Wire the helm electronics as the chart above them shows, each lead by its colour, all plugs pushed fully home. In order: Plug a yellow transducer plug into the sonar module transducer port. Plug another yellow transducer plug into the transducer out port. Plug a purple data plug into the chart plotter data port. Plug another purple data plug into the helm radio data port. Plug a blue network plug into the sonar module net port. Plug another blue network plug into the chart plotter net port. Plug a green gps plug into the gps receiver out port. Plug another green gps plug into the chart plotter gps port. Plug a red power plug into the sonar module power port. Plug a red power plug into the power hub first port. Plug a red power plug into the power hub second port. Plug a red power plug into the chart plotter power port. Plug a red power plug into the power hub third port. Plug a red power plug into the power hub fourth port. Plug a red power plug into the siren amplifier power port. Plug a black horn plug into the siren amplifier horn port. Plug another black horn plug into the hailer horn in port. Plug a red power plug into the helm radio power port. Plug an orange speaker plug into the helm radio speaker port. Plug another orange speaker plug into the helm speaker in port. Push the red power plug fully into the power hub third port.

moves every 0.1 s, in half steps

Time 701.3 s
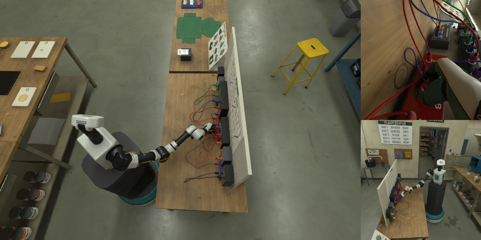C562 R556876420576564495506500600003t515532624i516557625m507544566r490540558l479541553e449845361

R506494498t504536483m500500497r500501498l500501498
R507494497
R512494496
R515494496m500501499r499502499
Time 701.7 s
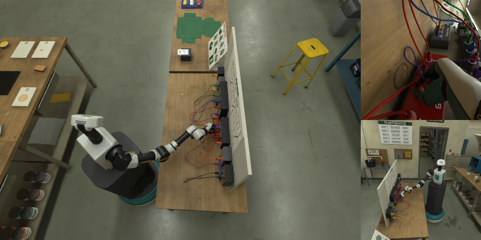C562 R556876420576565496506500600003t516532624i516557625m507544564r490541557l478541551e450844361

R515494496
R516494495
R518494493
R521494494
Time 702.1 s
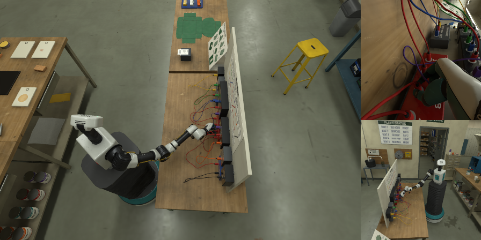C562 R557876420576565496506499600003t517532624i517557625m507545563r490542556l478541551e451843361

R522496492
R527496492
R528496490
R502500499500500500500
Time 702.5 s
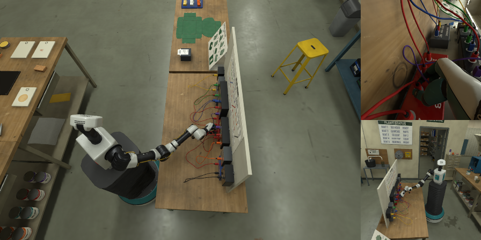C562 R557876420576565496506500600003t518532624i517557625m507545563r490542556l478541551e452842362

R500498500499500498500
hold
hold
hold
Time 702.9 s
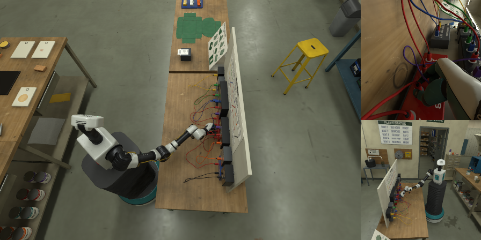C562 R557876420576565496506500600003t516532624i516557625m507545563r490542556l478541551e451843361

hold
R498496501500500500500
hold
hold
hold
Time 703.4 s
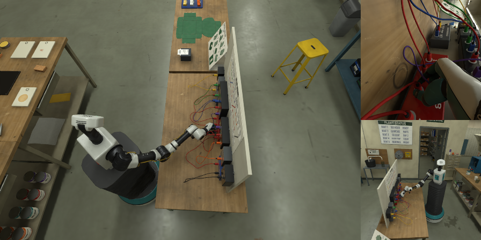C562 R557876420576565495506500600004t516532624i516557625m507545563r490542556l478541551e451843361

hold
R497496500
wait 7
Ri507466481
R502496499500500497500t502525490i504477489m500500502r500499502l500499501
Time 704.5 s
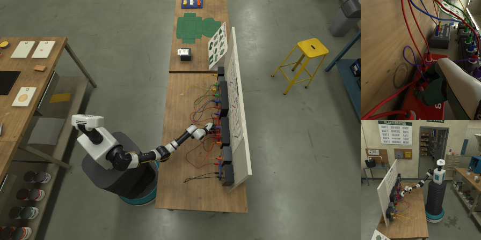C562 R556876420576565496506500600004t516532624i516557625m507545563r490542556l478541551e450844361

R503496497t500505498i501498498m500499505r500498506l501499503
Rt499492500i499512500m500499506r501497507l501498507
Rt499490500i499513500r500499507
Rt499490500i498514500
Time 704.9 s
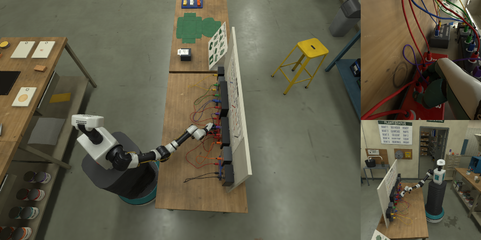C562 R557876420576565496506500600016t515525624i516568625m507544569r490540564l479539558e451844361

Rt499495500i499505500m500500502r500500502l500500502
Rt500499500m500500505r500500502l500500502
Ri500498500r500500501
Rm499500502
Rm499500501
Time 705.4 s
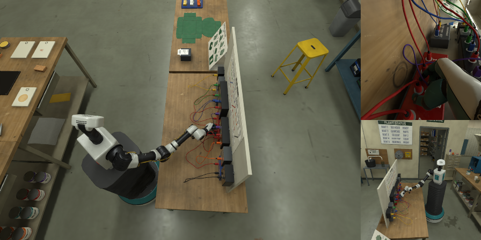C562 R557876420576564496506500600019t515523624i515571625m506544573r490540566l479539560e451844361

hold
R497494500m500500501
hold
R494490499
R487480500
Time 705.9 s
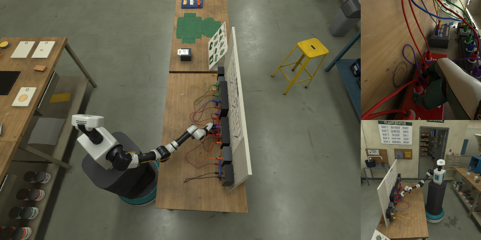C562 R557876420576564496506500600019t515523624i515571625m506544574r490540566l479539560e450844361

R476466502
R461456503
R448456503
R433464503
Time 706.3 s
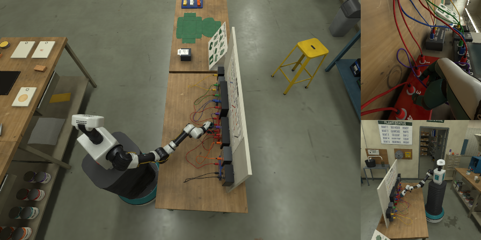C562 R552870420576564496506500600019t515523624i515571625m506544574r490540566l479539560e447848359

R421472504
R414472505
R412460502499500498500
R412438496497500500500
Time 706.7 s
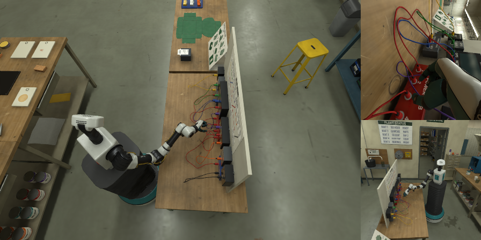C562 R535863421577564496506500600019t515523624i515571625m506544574r490540566l479539560e437855357

R414414489496498501500
R418396484494498499500
R418392478494498499500
R417388477497498500500
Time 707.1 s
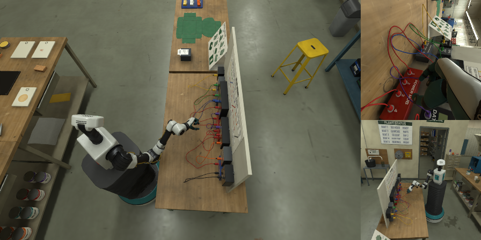C562 R520847418577564495505502600019t515523624i515571625m506544574r490540566l479539560e430857361

R421392479498496501500
R437414482
R456440487
R478468495
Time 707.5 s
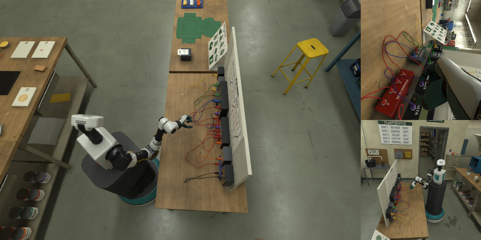C562 R506829414577564496503503600019t515523624i515571625m506544574r490540566l479539560e427855370

R492484499
hold
hold
hold
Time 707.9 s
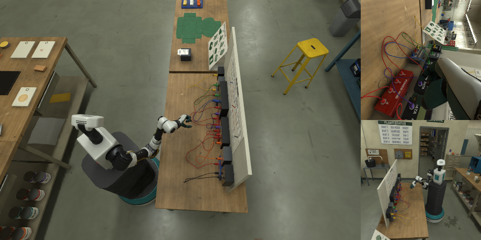C562 R505826414577564496503503600019t515523624i515571625m506544574r490540566l479539560e427854371

hold
hold
hold
hold
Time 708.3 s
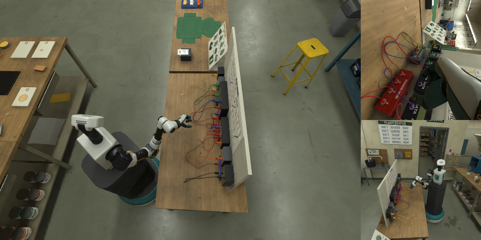C562 R505826414577564496503503600019t515523624i515571625m506544574r490540566l479539560e427854371

hold
hold
hold
hold
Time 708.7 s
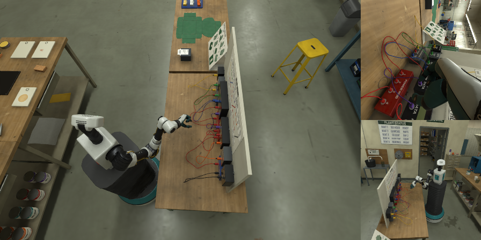C562 R505826414577564496503503600019t515523624i515571625m506544574r490540566l479539560e427854371

done
